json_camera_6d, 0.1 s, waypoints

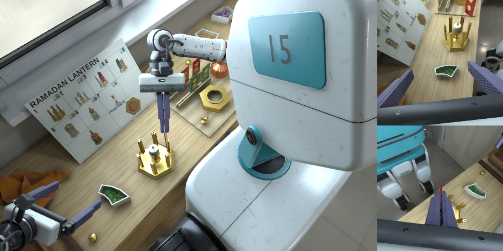R -74 8 826, 2 94 33, -100 3 -2, 2. L -314 194 738, 25 -16 96, 93 32 -19, 128. Base. Camera 978, 0 -51 -86
{"right": {"position": [-0.074, 0.008, 0.826], "rotation": [0.028, 0.332, -0.943, -0.999, 0.027, -0.020], "gripper": 0.002}, "left": {"position": [-0.314, 0.194, 0.738], "rotation": [0.277, -0.934, -0.227, 0.929, 0.320, -0.186], "gripper": 0.128}, "base": [0.000, 0.000, 0.000]}

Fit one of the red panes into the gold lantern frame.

{"right": {"position": [-0.074, 0.015, 0.843], "rotation": [0.020, 0.334, -0.942, -1.000, 0.022, -0.013], "gripper": 0.000}, "left": {"position": [-0.313, 0.194, 0.738], "rotation": [0.276, -0.934, -0.227, 0.929, 0.320, -0.186], "gripper": 0.128}, "base": [0.000, 0.000, 0.000]}
